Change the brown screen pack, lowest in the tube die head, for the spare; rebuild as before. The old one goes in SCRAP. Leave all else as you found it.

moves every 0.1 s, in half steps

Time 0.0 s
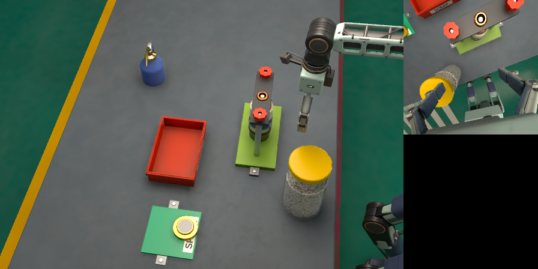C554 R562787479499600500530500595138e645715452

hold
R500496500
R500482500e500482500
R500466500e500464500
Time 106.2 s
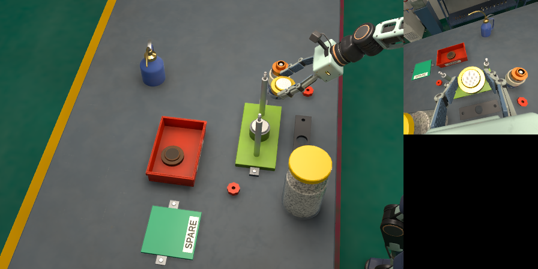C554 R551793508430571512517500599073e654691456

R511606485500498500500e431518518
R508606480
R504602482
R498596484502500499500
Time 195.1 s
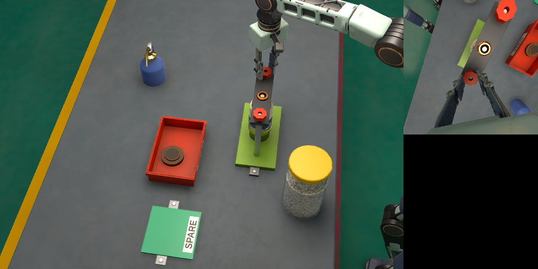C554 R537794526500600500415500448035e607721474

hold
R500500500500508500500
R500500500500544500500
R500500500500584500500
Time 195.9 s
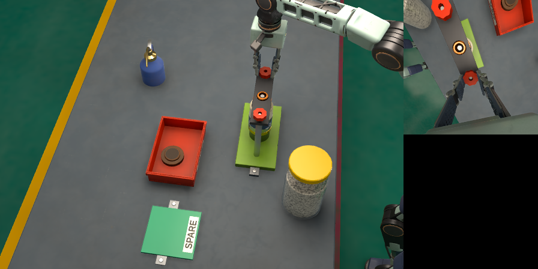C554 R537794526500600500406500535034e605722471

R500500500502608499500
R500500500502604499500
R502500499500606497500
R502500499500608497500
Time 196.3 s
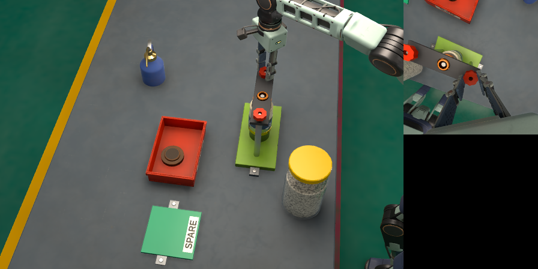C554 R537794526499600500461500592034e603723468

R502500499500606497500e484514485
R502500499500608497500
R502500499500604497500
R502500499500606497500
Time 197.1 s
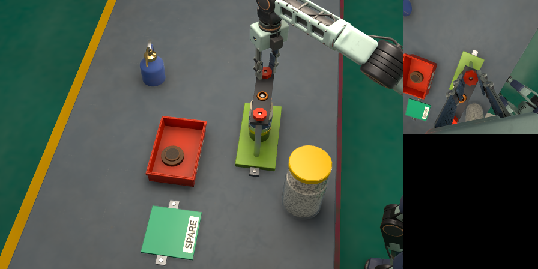C554 R537795526499600501592501538034e598728462

R502500499499608498500
R502500499499610498500
R502500499499612498500
R499500498499612498500e488520494
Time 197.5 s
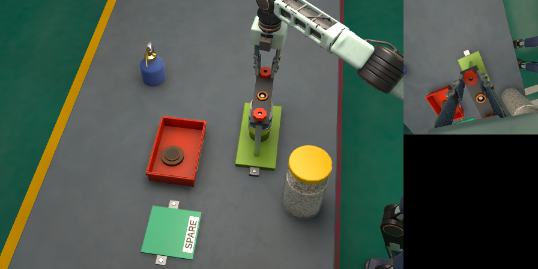C554 R537795526499600501592501462034e597730461

R499500498499612498500
R500500500499608498500
R500500500500574500500
R503500500500536500500
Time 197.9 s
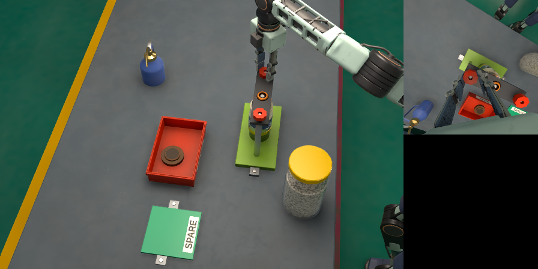C554 R536795525500600500552500415037e595733460

hold
hold
R503500500500508500516
hold
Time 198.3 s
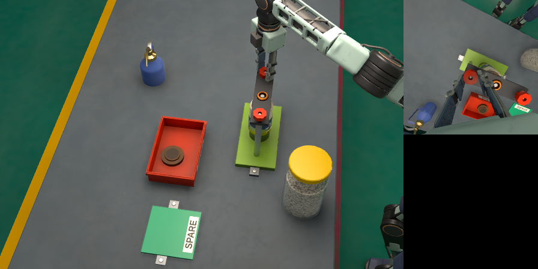C554 R536795526500600500548500412039e595733460

hold
hold
R500498500
R500486500
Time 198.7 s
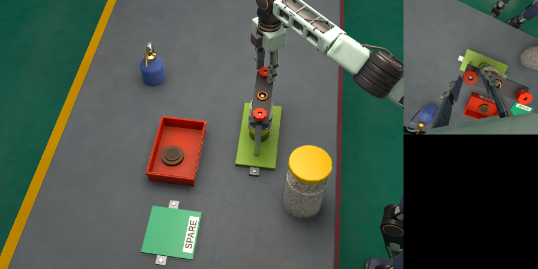C554 R537794526500600500546500411053e595733460

R503470500500500500517
R514452492e508486494
R528442485e516472478
R545442473e526456461
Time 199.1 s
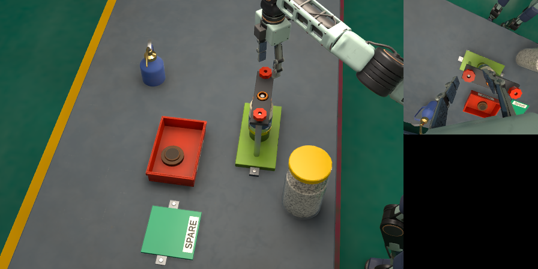C554 R540785524500600500546500411070e597729458

R553446467e532448452
R546458472
R532472482
R514488492
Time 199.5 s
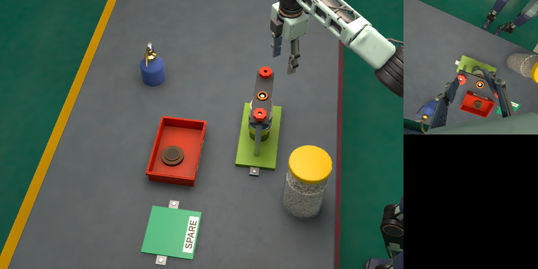C554 R549776518499600500546501411070e603720450

hold
hold
hold
hold
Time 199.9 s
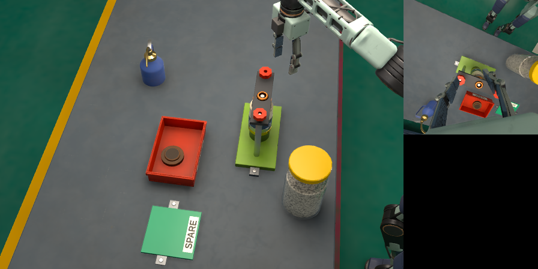C554 R550776518500600500546500411070e603720450

hold
hold
hold
hold
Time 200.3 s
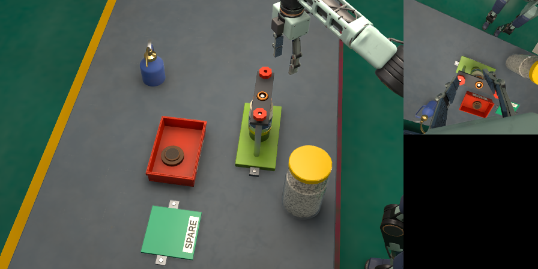C554 R550776518500600500546500411070e603720450

hold
hold
hold
hold
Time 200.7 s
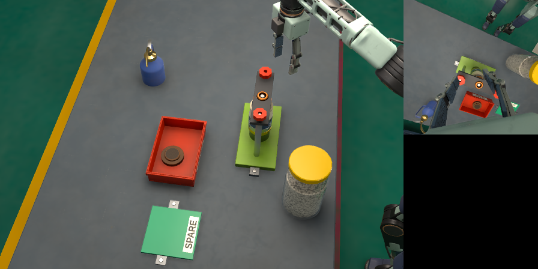C554 R550776518500600500546500411070e603720450

done
